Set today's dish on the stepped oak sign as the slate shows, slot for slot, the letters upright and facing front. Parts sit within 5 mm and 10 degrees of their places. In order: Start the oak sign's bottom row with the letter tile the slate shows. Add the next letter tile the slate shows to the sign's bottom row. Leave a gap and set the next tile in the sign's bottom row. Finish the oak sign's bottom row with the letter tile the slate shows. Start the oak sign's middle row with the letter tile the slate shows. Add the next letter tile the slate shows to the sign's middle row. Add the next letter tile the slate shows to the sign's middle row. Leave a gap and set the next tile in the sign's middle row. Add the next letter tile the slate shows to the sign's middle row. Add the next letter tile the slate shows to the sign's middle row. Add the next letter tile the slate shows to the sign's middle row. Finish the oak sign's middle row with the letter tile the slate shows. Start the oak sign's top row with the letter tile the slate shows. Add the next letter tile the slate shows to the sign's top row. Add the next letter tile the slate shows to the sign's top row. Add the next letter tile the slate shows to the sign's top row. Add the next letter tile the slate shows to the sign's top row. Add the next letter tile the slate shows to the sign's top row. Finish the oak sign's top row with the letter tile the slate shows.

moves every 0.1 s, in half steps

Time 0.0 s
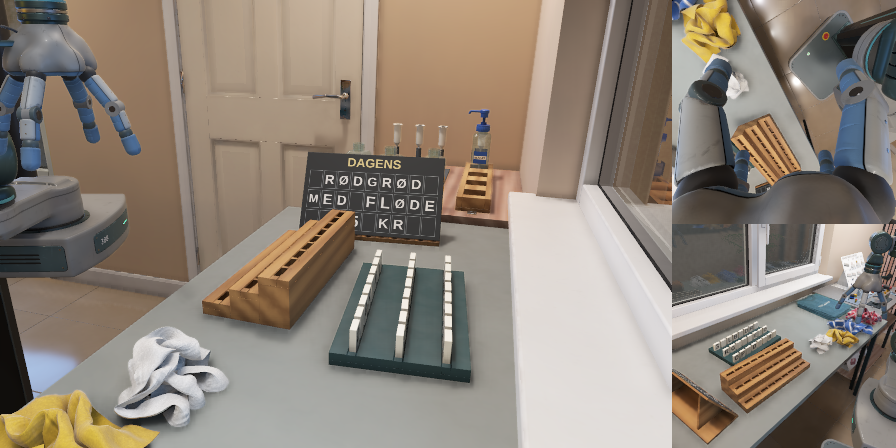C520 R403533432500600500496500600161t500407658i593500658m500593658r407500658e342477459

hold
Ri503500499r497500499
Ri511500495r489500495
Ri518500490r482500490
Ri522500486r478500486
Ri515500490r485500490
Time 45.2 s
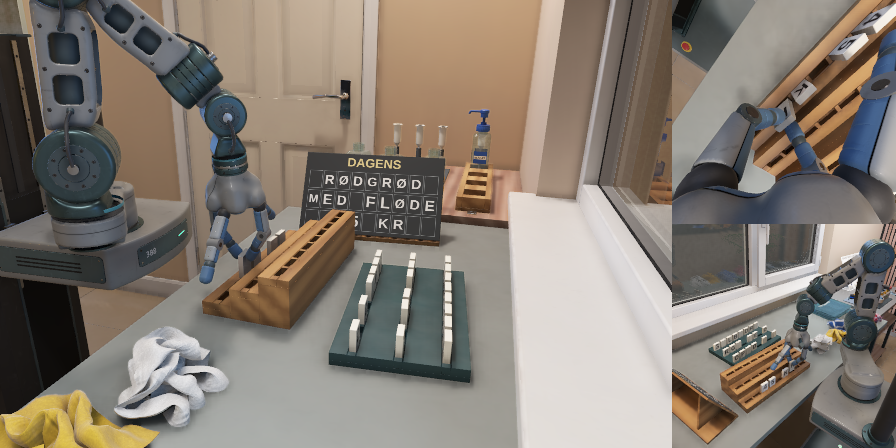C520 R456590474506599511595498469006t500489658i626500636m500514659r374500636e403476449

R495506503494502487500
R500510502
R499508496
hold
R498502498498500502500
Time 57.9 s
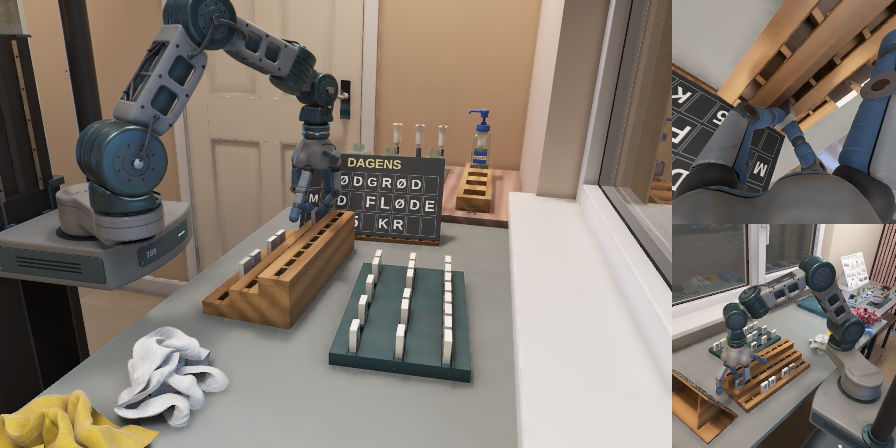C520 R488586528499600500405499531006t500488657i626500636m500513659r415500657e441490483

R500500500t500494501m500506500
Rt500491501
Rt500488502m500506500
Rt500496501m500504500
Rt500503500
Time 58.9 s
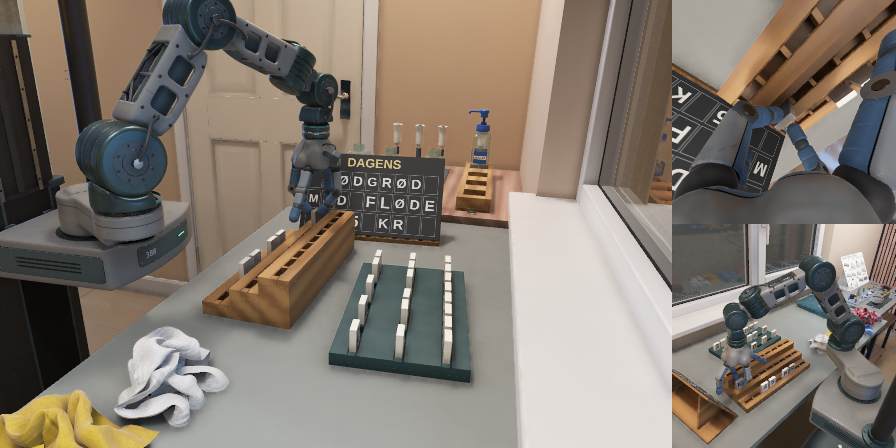C520 R488586528499600500405499531015t500485658i626500636m500519658r415500657e441490483

hold
hold
hold
R498496500
R498492502
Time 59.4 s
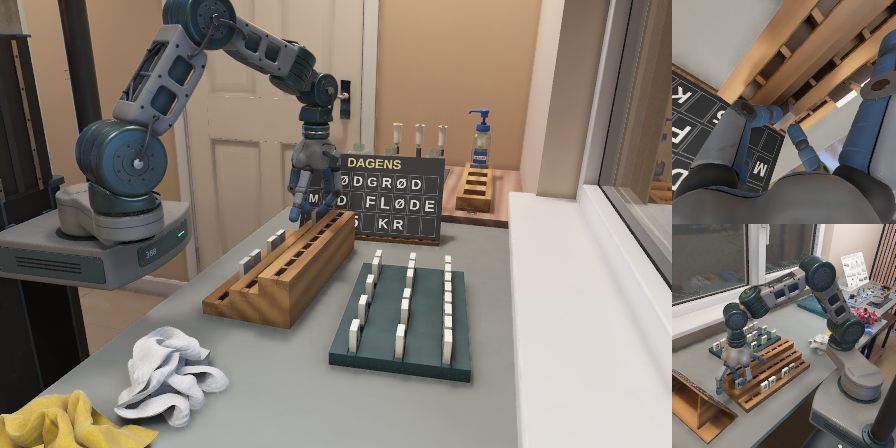C520 R488586528499600500405499531017t500484657i626500636m500520658r415500657e441489483

R496482501
R498474500500502500500
R504472489500516500500
R513478474500532500500
R520484461500548500500
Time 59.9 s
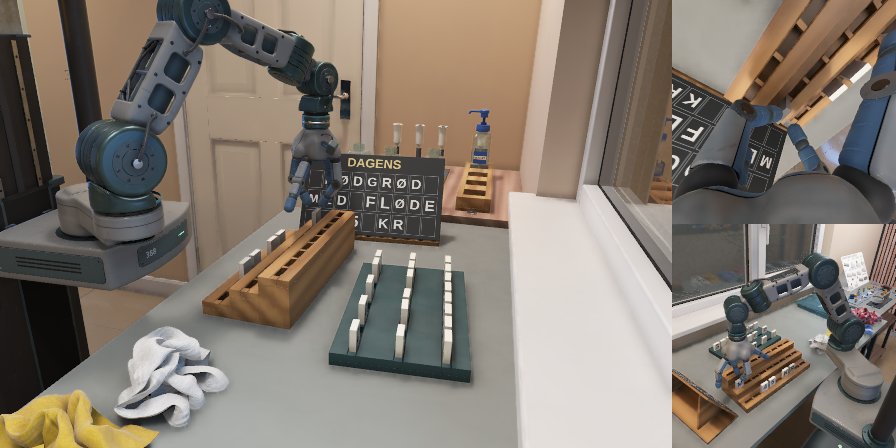C520 R488581527499600500408499539017t500484657i626500636m500520658r415500657e440487481

R524488450500560502500
R530492439498570502500
R535496431498578500500
R539502424500580500500e505510464
R540504418500582500500e509510465
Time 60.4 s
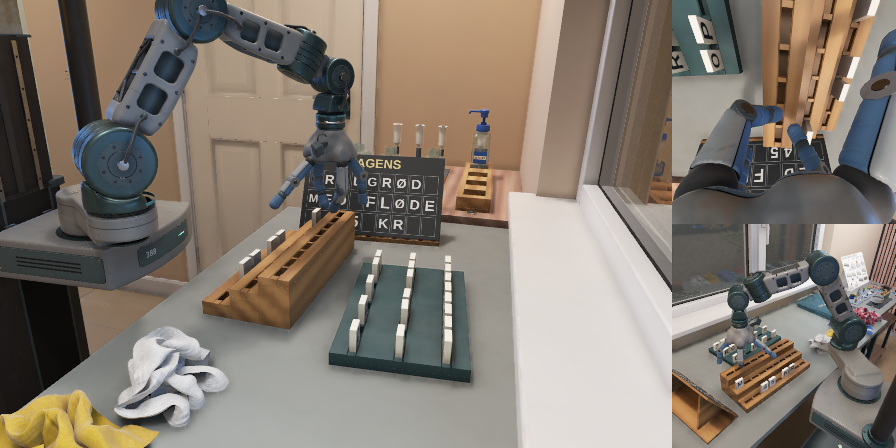C520 R497578510499600500454499589017t500484657i626500636m500520658r415500657e441488473

R541508412498582500500
R545512413498582500500
R548512409500582500500
R546512407500582500500
R546516407498582500500
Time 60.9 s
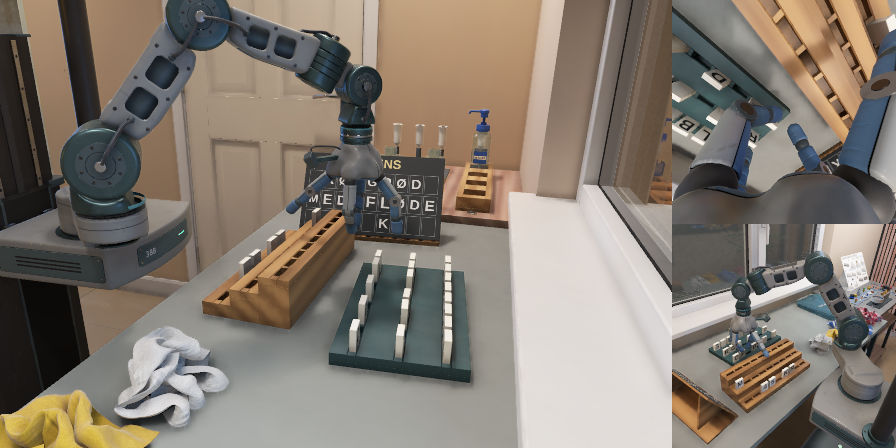C520 R509581486499600501529500596017t500484657i626500636m500520658r415500657e446490464

R546518409498582500500
R546516411498580498500
R543516413498580498500e525528466
R540518418500582498500e529526467
R537518422500582500500e530522471
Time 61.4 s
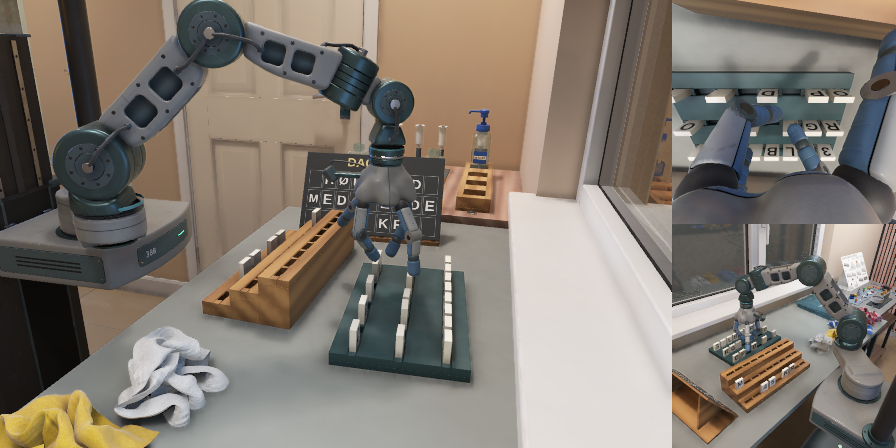C520 R521586462500600500587500549017t500484657i626500636m500520658r415500657e454496456

R535516433498576500500e529524477
R530516441498570500500e524520480
R524514450500562498500e520514481
R520512461500552498500e515514485
R513508476498534500500
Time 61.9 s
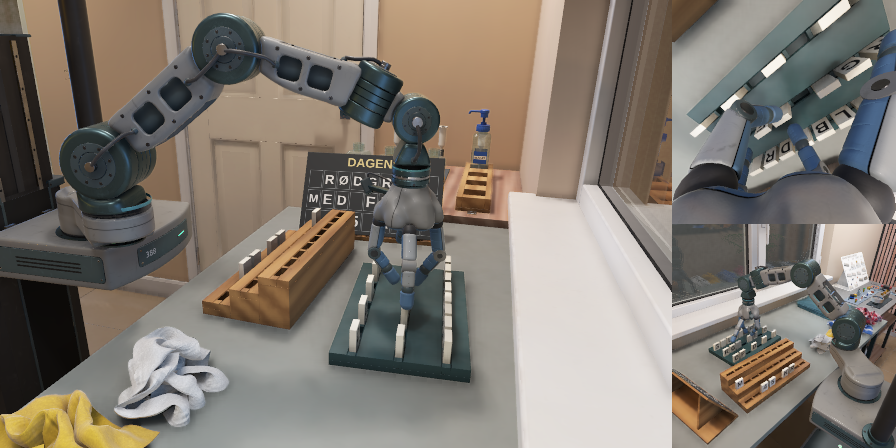C520 R529590447500600501599500489017t500484657i626500636m500520658r415500657e461501450

R505504485498518500500
R501502494
R500500498500502498500
hold
hold
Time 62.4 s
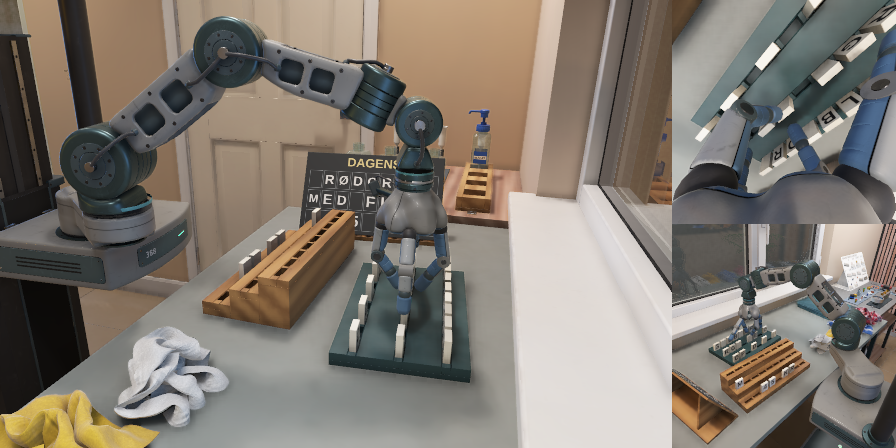C520 R530591445500600500598500480017t500484657i626500636m500520658r415500657e462502450

Rt500496500r500500501
Rr488500496
Rr486500495
Rr486500494
Rr486500493
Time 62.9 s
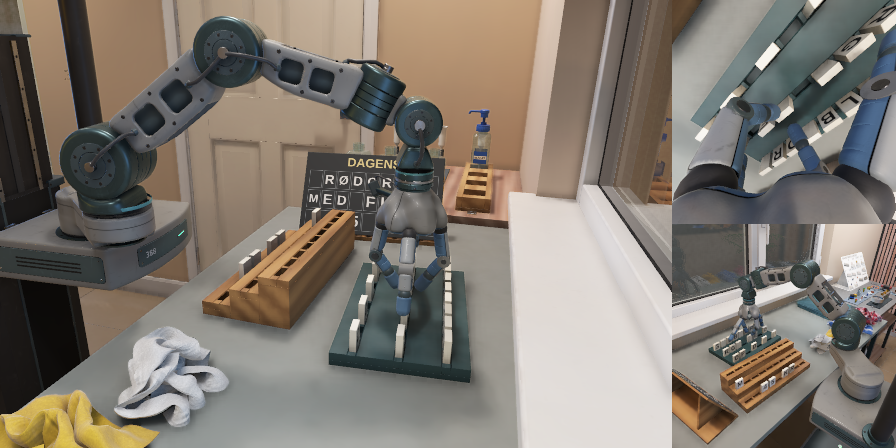C520 R530591445500600500598500480021t500480657i626500636m500520658r401500653e461502450

Rr486500493
Rr487500492
Rr489500493
Rr492500495
hold
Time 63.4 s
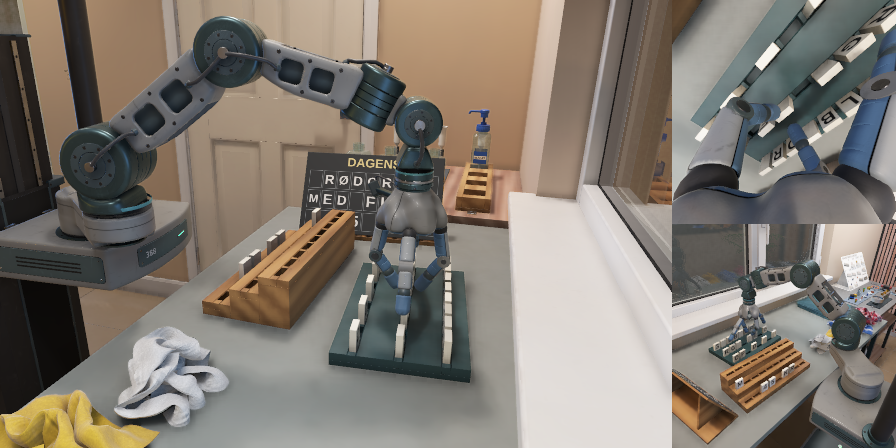C520 R530591445500600500598500480021t500480657i626500636m500520658r384500643e461502450

Rr496500497
Rr496500497
Rr496500497
hold
Rr496500497
Rr496500497
Rr496500497
R500502500r496500497
R500510500r496500497
R498520502500500502500r496500497
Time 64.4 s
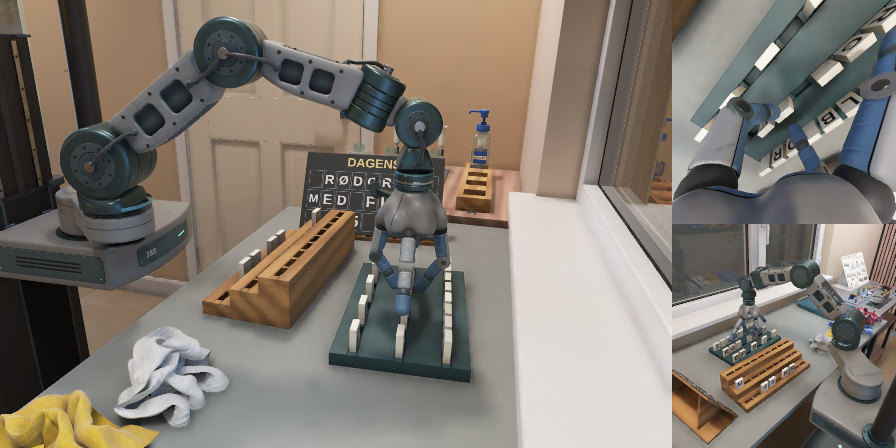C520 R530591445500600500598500480021t500480657i626500636m500520658r377500638e462502450

R498524502
R500524500
R500514500
R500504500
R500500500
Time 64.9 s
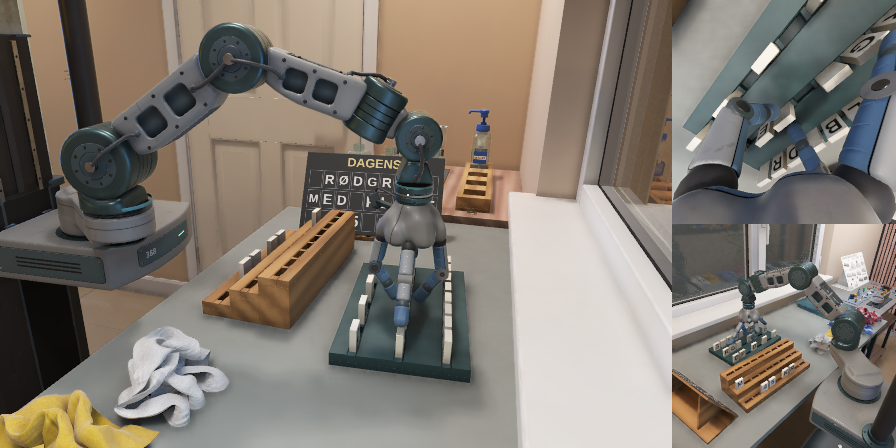C520 R530596445499600500598500480021t500480657i626500636m500520658r374500636e463504450

hold
Rt500508500m500494500
hold
Rm500494500
Rm500495500
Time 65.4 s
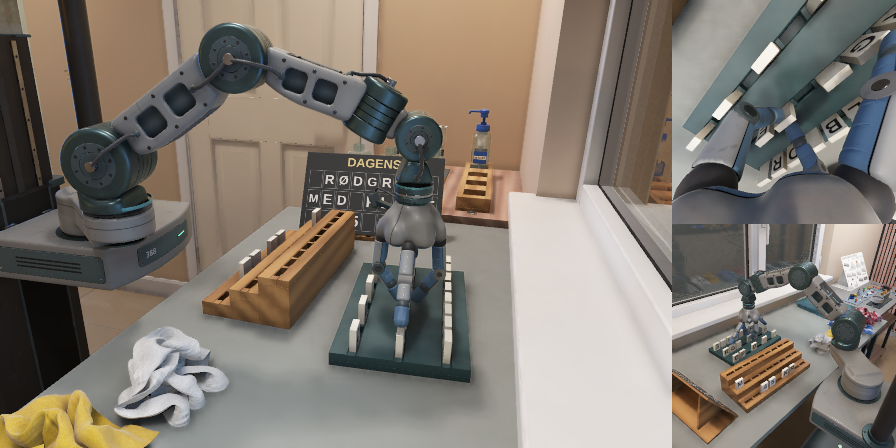C520 R530596445500600500598500480009t500487658i626500636m500515658r374500636e463504450

Rt500502500m500494499
Rt500503500m500493499
Rt500504499m500492498
Rt500505498m500491496
Rt500506497m500490495
Rt500507496m500492496
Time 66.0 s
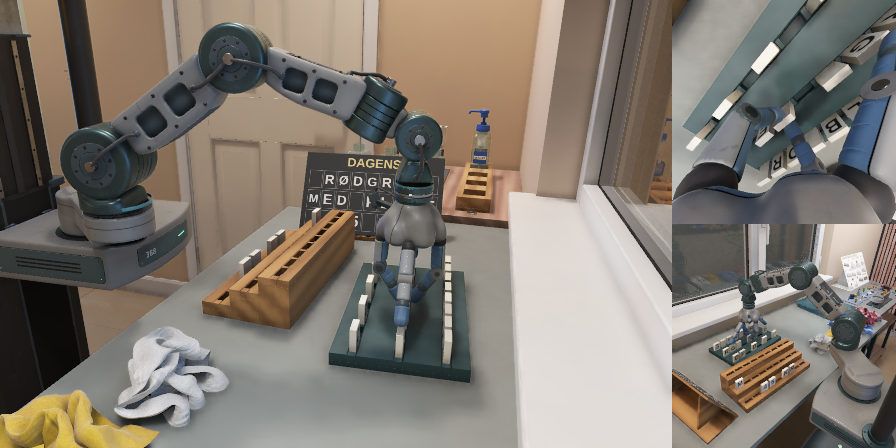C520 R530596445500600500598500480006t500487658i626500636m500512659r374500636e463504450

hold
hold
R500492500
R500482500
R500470500
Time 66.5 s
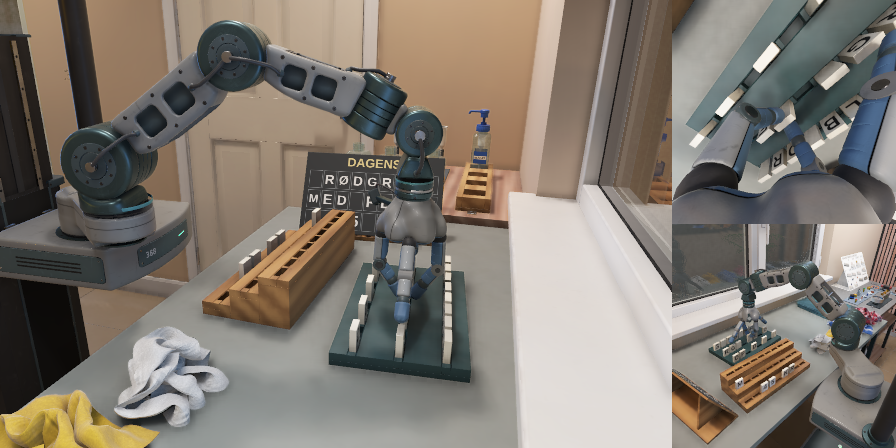C520 R530593445500600500598500480006t500488658i626500636m500513659r374500636e463503450

R500466502500498500500
R491464513500484500500
R483462525502466500500
R471462537502450500500
R465464544502438498500
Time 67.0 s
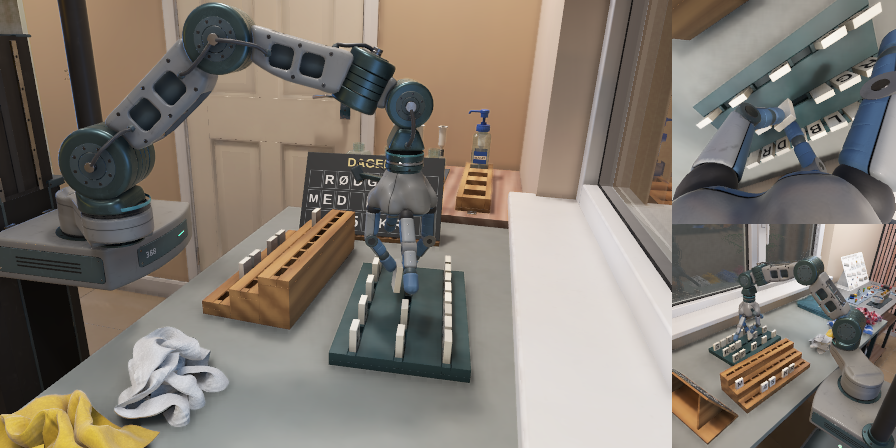C520 R525584451500600501600500509006t500488658i626500636m500513659r374500636e457497451

R459466553502428498500
R455466563502424498500
R450468570502420498500e451478513
R445470573504418499500e447478510
R443472577505418497500
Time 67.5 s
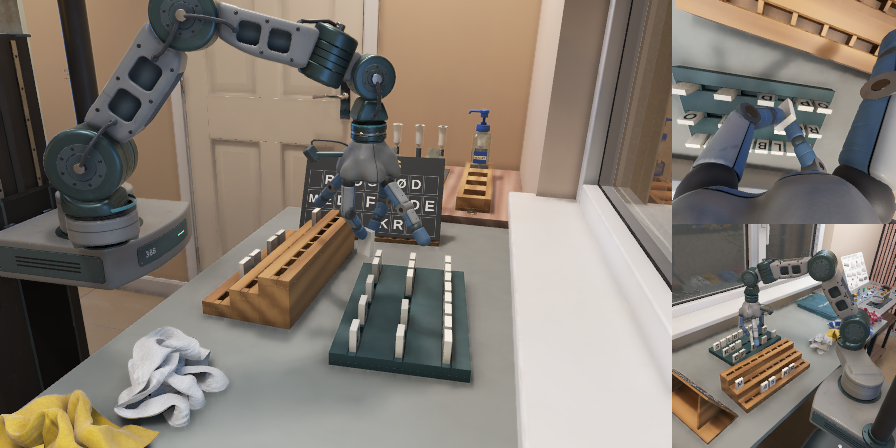C520 R512575469501600504568496573006t500488658i626500636m500513659r374500636e444490455

R444476581503418496500
R443480583503418496500
R444484581503420496500
R446488581501420494500
R446494581501418494500
